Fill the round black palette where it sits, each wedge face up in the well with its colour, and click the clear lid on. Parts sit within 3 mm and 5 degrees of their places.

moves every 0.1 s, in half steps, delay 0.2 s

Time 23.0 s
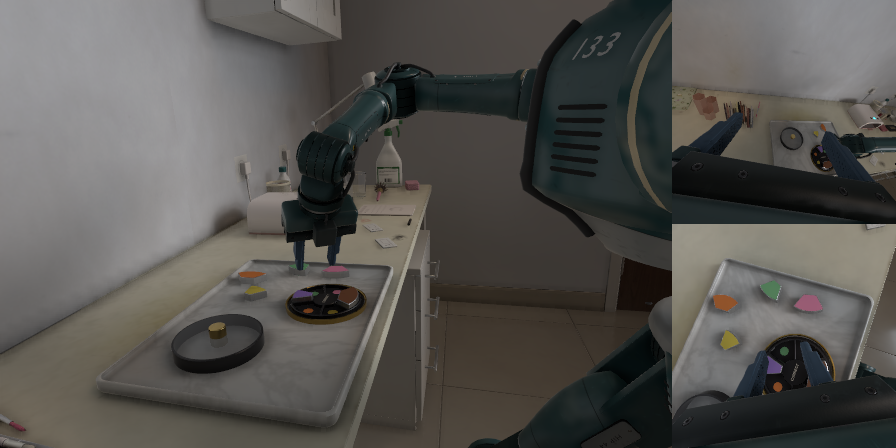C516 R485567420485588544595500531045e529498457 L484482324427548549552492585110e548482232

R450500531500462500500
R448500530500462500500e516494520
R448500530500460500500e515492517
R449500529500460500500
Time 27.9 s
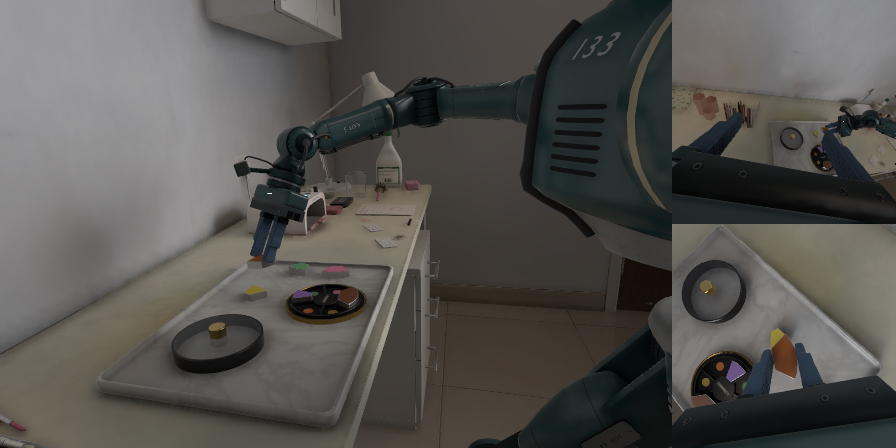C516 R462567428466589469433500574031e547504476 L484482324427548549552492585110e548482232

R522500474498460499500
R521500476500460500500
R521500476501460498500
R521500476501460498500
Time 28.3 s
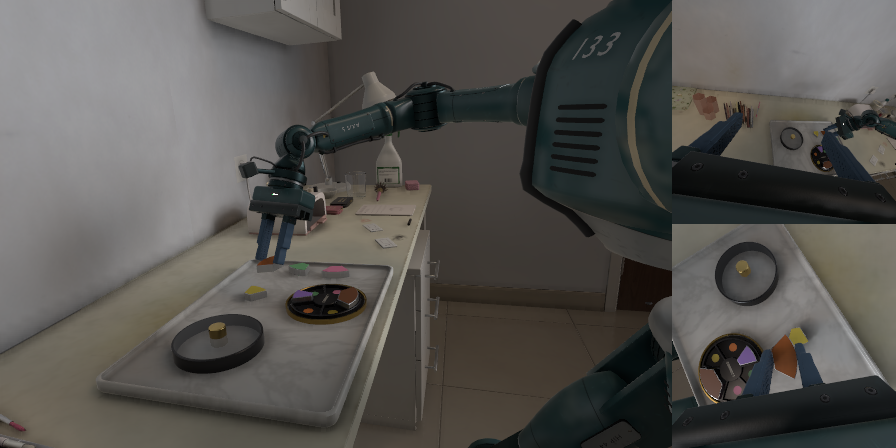C516 R466567423476588460415500552031e546506476 L484482324427548549552492585110e548482232

R523500477500460500500
R523502477500460500500
R521500476500460500500
R521500476501460498500
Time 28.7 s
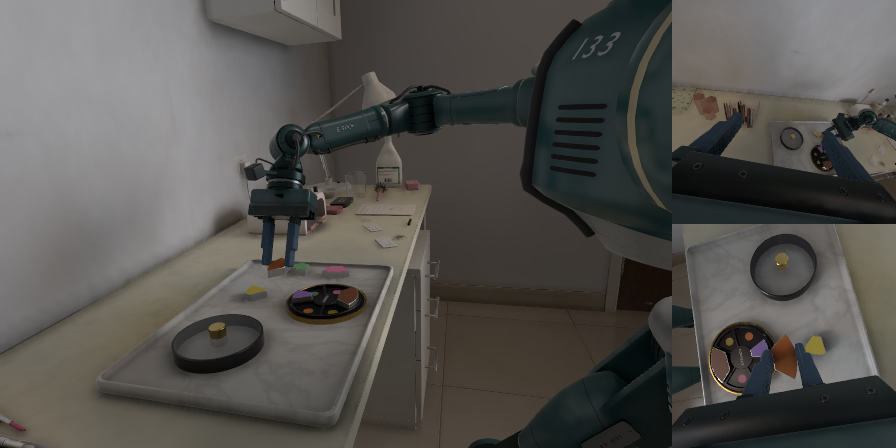C516 R471567418488589455403500525031e544508474 L484482324427548549552492585110e548482232

R523500477501460498500e483494484
R522502479500460500500e483496484
R520500478500460500500
R520502478500460500500
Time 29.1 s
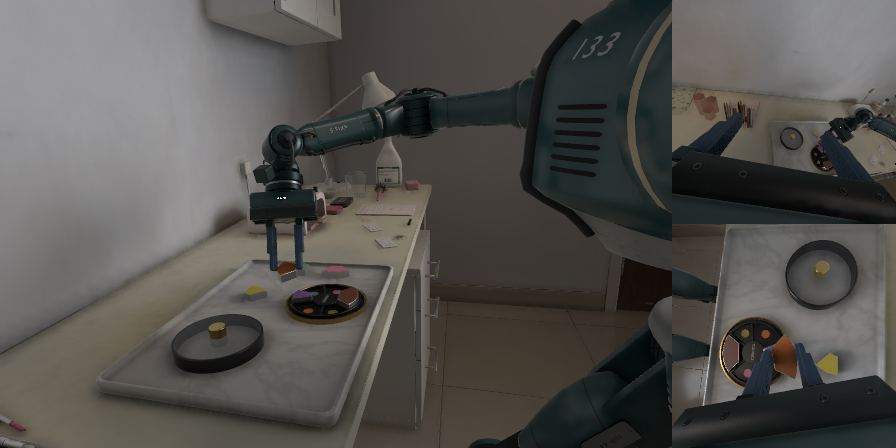C516 R475567413502589454400500496031e540508471 L484482324427548549552492585110e548482232

R521504476501460498500
R522506479501460498500
R520506478500460500500
R519510480500460500500
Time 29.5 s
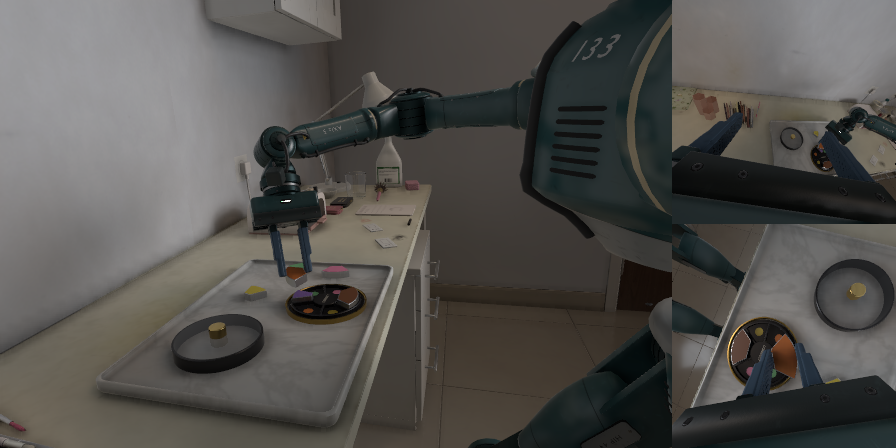C516 R480567409515589456405500468031e537509467 L484482324427548549552492585110e548482232

R519514482501462498500
R514520486501462498500
R509524493500462500500
R504520495500476500500
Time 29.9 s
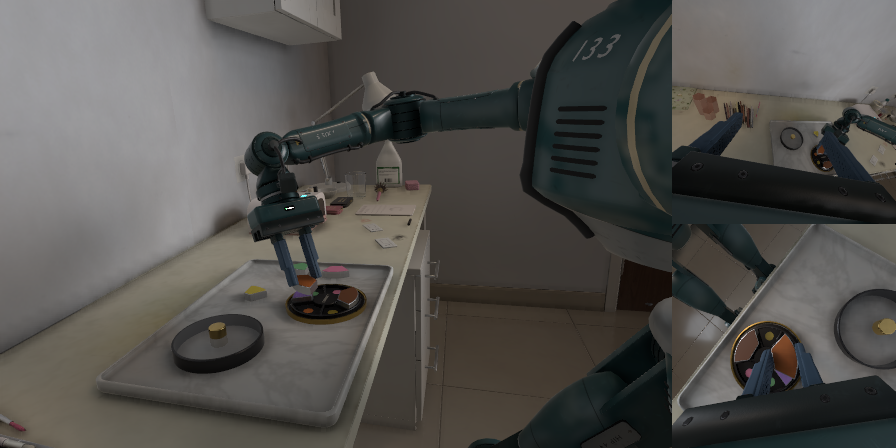C516 R484569404527589462418500442031e532510462 L484482324427548549552492585110e548482232

R501514498
hold
hold
R500500500
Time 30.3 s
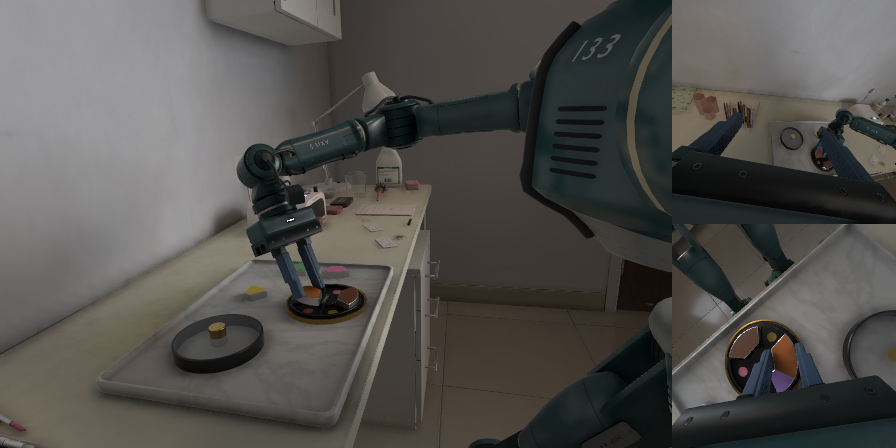C516 R485573403533589468430500429031e530513458 L484482324427548549552492585110e548482232

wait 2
R500504500500498500500
R497508501
R497510501
R500510500
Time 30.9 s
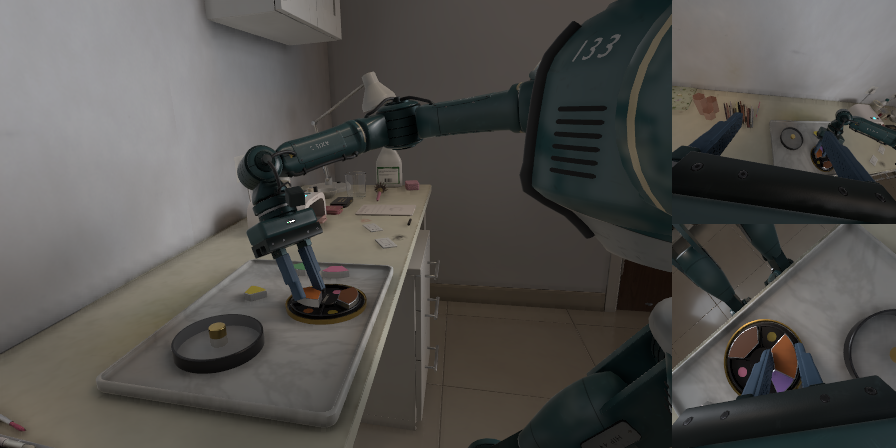C516 R485574403533589468430500429031e530513458 L484482324427548549552492585110e548482232

R501510498
R500510500
R500510500
R500508500
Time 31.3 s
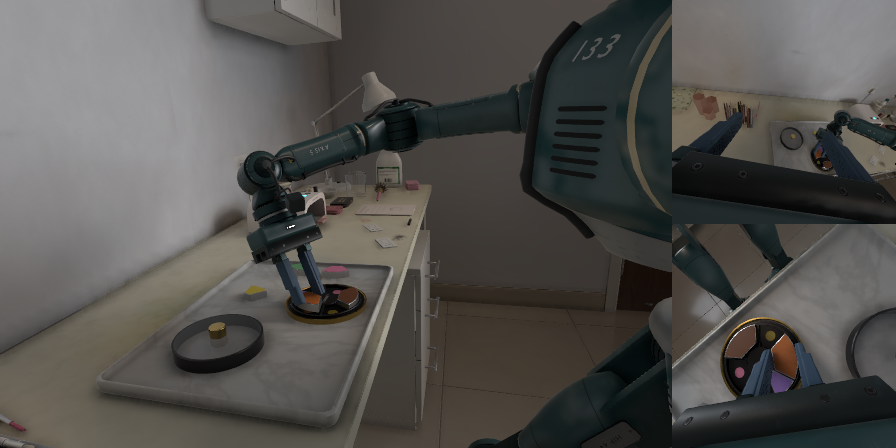C516 R485576403533589468430500428031e530514457 L484482324427548549552492585110e548482232

R500508500
R500506500500500500514
hold
R500500500
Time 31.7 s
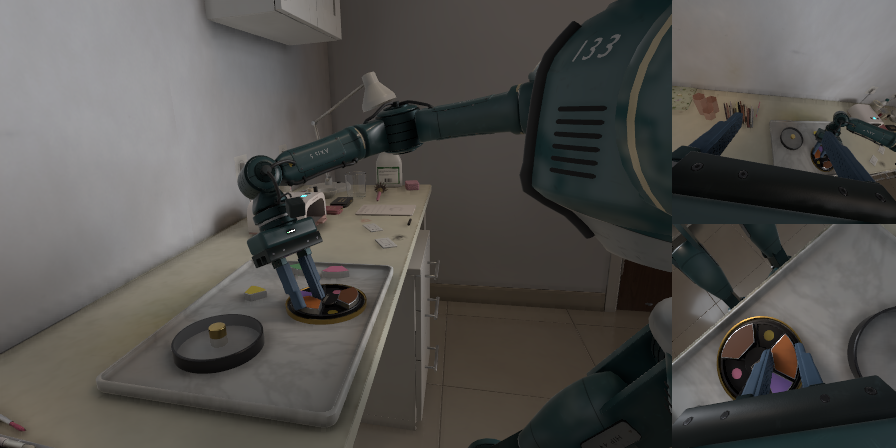C516 R485578403533589468430500428031e530515457 L484482324427548549552492585110e548482232

hold
hold
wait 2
R500486500
R498474504
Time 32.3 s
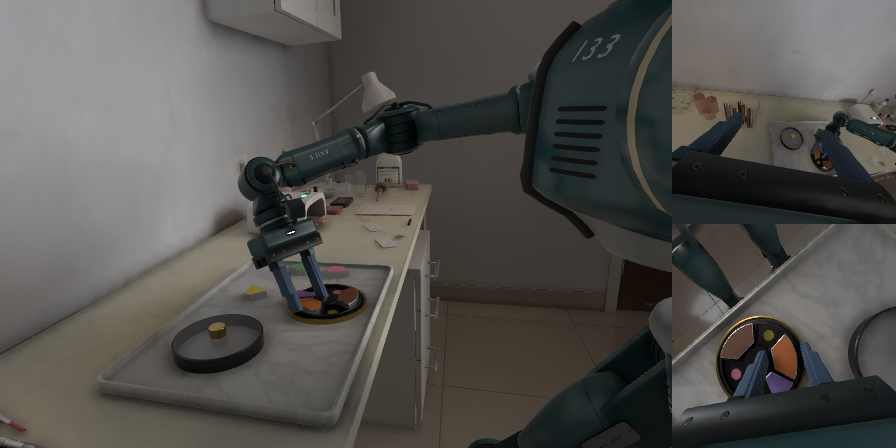C516 R485578403533589468430500428045e530515457 L484482324427548549552492585110e548482232

R498460516499498502500
R495456533501496503500
R490464559504494502500
R485480583504494502500
